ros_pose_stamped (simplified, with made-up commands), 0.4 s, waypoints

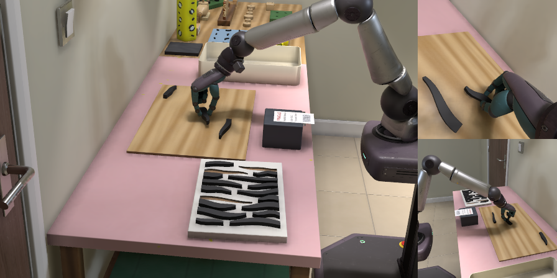R 644 24 37, 0 0 -100, 96 27 0, 5, tips 15 32 124, 16 60 125, 7 44 68, -10 40 60, -21 39 55. Base. Camera 428 1778 774, 10 -90 -42, -99 -12 2
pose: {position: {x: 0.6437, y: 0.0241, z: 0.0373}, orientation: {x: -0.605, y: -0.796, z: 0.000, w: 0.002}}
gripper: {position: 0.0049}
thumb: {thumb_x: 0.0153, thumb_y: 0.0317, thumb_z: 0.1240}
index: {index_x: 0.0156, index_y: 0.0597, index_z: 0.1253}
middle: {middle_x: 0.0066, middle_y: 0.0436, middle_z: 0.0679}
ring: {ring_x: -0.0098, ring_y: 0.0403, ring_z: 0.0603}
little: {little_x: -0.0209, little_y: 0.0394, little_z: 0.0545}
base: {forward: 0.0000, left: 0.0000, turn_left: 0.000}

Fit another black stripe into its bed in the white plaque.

pose: {position: {x: 0.6258, y: 0.0903, z: 0.0668}, orientation: {x: -0.499, y: -0.867, z: 0.001, w: 0.002}}
gripper: {position: 0.0000}
thumb: {thumb_x: 0.0158, thumb_y: 0.0400, thumb_z: 0.1216}
index: {index_x: 0.0167, index_y: 0.0521, index_z: 0.1233}
middle: {middle_x: 0.0065, middle_y: 0.0436, middle_z: 0.0653}
ring: {ring_x: -0.0098, ring_y: 0.0409, ring_z: 0.0576}
little: {little_x: -0.0211, little_y: 0.0404, little_z: 0.0522}
